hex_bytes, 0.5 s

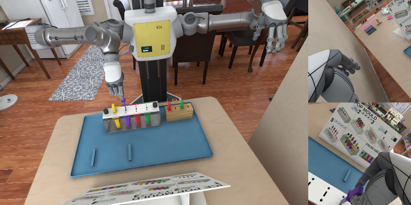R -170 468 556, 1 100 -1, 10 -1 -100, 6, tips 16 34 134, 18 63 135, 7 48 67, -11 46 60. L 420 317 664, 0 100 0, -12 0 99, 104, tips 9 10 133, 25 -112 135, 7 -113 135, -11 -113 131. Base. Camera 1403, -4 68 73, 100 6 0

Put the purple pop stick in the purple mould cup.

7FD80585E800800800FFF800800800800800800800800800800800800800800800800800800000800800800800800800800800800800800800800800800
